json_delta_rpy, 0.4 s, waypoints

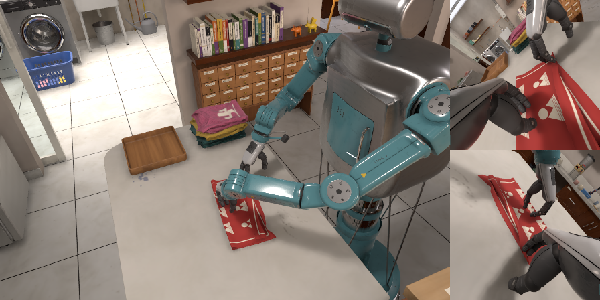R 373 -171 26, -20 -5 -98, 95 24 -20, 62, tips 15 9 125, 21 85 126, 4 85 125. L 526 -64 16, 0 -1 -100, -17 99 -1, 23, tips 15 -28 124, 21 -66 125, 4 -65 125. Base. Camera 760 735 899, -23 -76 -61, -94 34 -7

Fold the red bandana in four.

{"right": {"position": {"x": -16.4, "y": -0.8, "z": -1.0}, "rotation": {"roll": 0.0, "pitch": 0.1, "yaw": 0.0}, "thumb": {"thumb_x": 0.1, "thumb_y": -0.3, "thumb_z": 0.0}, "index": {"index_x": 0.0, "index_y": -0.1, "index_z": 0.0}, "middle": {"middle_x": 0.1, "middle_y": 0.1, "middle_z": 0.0}}, "left": {"position": {"x": -0.4, "y": 1.0, "z": -3.0}, "rotation": {"roll": 0.3, "pitch": 0.2, "yaw": 0.0}, "grip": 0.25, "thumb": {"thumb_x": 0.1, "thumb_y": 0.7, "thumb_z": 0.1}, "index": {"index_x": 0.0, "index_y": -0.2, "index_z": 0.4}, "middle": {"middle_x": -0.2, "middle_y": -1.4, "middle_z": -0.1}}}
